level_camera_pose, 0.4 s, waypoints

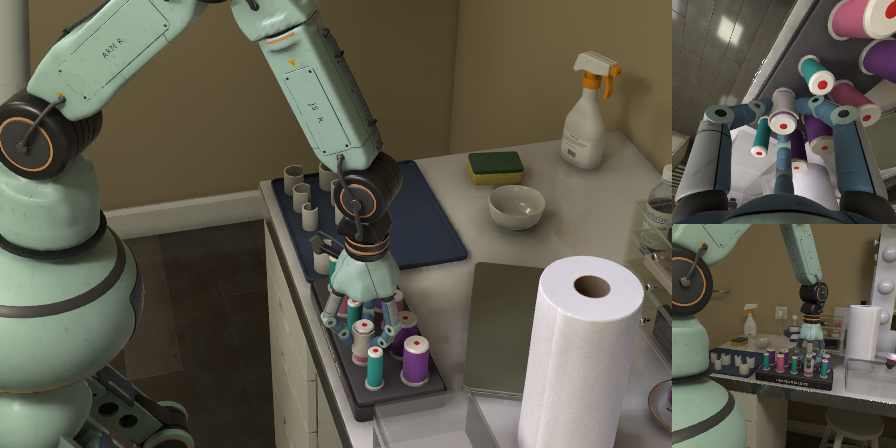R 38 1018 1147, -1 100 0, 95 1 32, 28, tips 0 -22 146, 19 11 146, -19 11 146. Base. Camera 1101, 0 58 81, 100 0 0
R510754537499600500595501532028t500500500i500500500m500500500 B500500500

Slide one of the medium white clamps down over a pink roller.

R510757537499600500595501532014t500509496i488492495m513492494
